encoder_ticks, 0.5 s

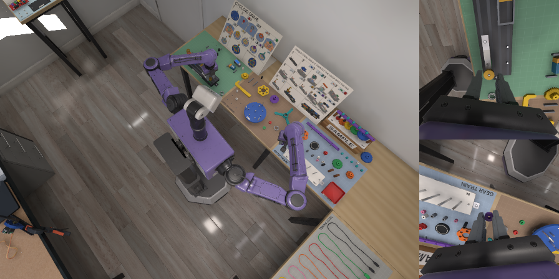R joints 93 66 92 119 -49 -114 55, 441 -252 118, 0 0 -100, -58 81 0, 19. L joints 143 94 36 123 -57 -111 -34, 390 389 77, 0 0 -100, 98 -19 0, 31. Torso joints 701. Base. Camera -97 -330 1374, 16 27 -95, 80 -60 -4
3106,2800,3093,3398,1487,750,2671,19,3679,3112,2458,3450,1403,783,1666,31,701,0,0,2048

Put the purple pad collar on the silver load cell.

3106,2800,3093,3398,1487,749,2672,10,3702,3106,2498,3449,1482,706,1708,32,701,0,0,2048
